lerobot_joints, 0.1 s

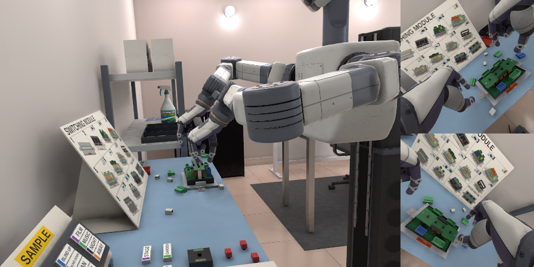R joints 112 59 -117 131 56 -64 77, 483 -198 129, 0 0 -100, 100 9 0, 28, tips 15 17 124, 15 77 126, 6 43 74, -10 40 66, -21 39 59. L joints 82 27 -88 122 48 -78 88, 458 -29 110, -5 -17 -98, -97 23 1, 11, tips 15 -28 124, 15 -65 125, 7 -44 74, -10 -40 66, -21 -39 59. Torso joints 635. Base. Camera 560 860 351, -11 -98 -18, -99 12 -6
{"right_j1.pos": 111.7, "right_j2.pos": 58.7, "right_j3.pos": -117.1, "right_j4.pos": 130.9, "right_j5.pos": 56.1, "right_j6.pos": -63.9, "right_j7.pos": 76.9, "right_grip.pos": 29, "right_thumb_x.pos": 14.8, "right_thumb_y.pos": 17.2, "right_thumb_z.pos": 124.4, "right_index_x.pos": 14.8, "right_index_y.pos": 76.6, "right_index_z.pos": 125.5, "right_middle_x.pos": 6.3, "right_middle_y.pos": 43.2, "right_middle_z.pos": 74.2, "right_ring_x.pos": -9.9, "right_ring_y.pos": 39.9, "right_ring_z.pos": 65.9, "right_little_x.pos": -21.2, "right_little_y.pos": 39.4, "right_little_z.pos": 59.3, "left_j1.pos": 81.8, "left_j2.pos": 27.5, "left_j3.pos": -88.4, "left_j4.pos": 122.5, "left_j5.pos": 47.6, "left_j6.pos": -78.2, "left_j7.pos": 87.9, "left_grip.pos": 12, "left_thumb_x.pos": 15.1, "left_thumb_y.pos": -27.9, "left_thumb_z.pos": 124.4, "left_index_x.pos": 15.4, "left_index_y.pos": -64.8, "left_index_z.pos": 125.2, "left_middle_x.pos": 6.5, "left_middle_y.pos": -43.8, "left_middle_z.pos": 73.9, "left_ring_x.pos": -9.8, "left_ring_y.pos": -40.3, "left_ring_z.pos": 65.8, "left_little_x.pos": -21.3, "left_little_y.pos": -39.2, "left_little_z.pos": 59.4, "t1.pos": 634.8, "forward.pos": 0.0, "left.pos": 0.0, "turn_left.pos": 0.0}

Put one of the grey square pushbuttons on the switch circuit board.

{"right_j1.pos": 114.0, "right_j2.pos": 67.1, "right_j3.pos": -120.0, "right_j4.pos": 126.3, "right_j5.pos": 60.9, "right_j6.pos": -55.7, "right_j7.pos": 59.3, "right_grip.pos": 29, "right_thumb_x.pos": 14.9, "right_thumb_y.pos": 17.3, "right_thumb_z.pos": 124.4, "right_index_x.pos": 14.8, "right_index_y.pos": 76.3, "right_index_z.pos": 125.5, "right_middle_x.pos": 6.3, "right_middle_y.pos": 43.3, "right_middle_z.pos": 74.4, "right_ring_x.pos": -9.9, "right_ring_y.pos": 39.9, "right_ring_z.pos": 66.1, "right_little_x.pos": -20.9, "right_little_y.pos": 39.4, "right_little_z.pos": 59.3, "left_j1.pos": 84.2, "left_j2.pos": 24.2, "left_j3.pos": -88.6, "left_j4.pos": 117.6, "left_j5.pos": 51.5, "left_j6.pos": -88.6, "left_j7.pos": 94.9, "left_grip.pos": 12, "left_thumb_x.pos": 15.0, "left_thumb_y.pos": -27.9, "left_thumb_z.pos": 124.4, "left_index_x.pos": 15.2, "left_index_y.pos": -65.3, "left_index_z.pos": 125.3, "left_middle_x.pos": 6.5, "left_middle_y.pos": -43.7, "left_middle_z.pos": 73.9, "left_ring_x.pos": -9.9, "left_ring_y.pos": -40.3, "left_ring_z.pos": 65.8, "left_little_x.pos": -20.6, "left_little_y.pos": -39.2, "left_little_z.pos": 59.5, "t1.pos": 635.0, "forward.pos": 0.0, "left.pos": 0.0, "turn_left.pos": 0.0}
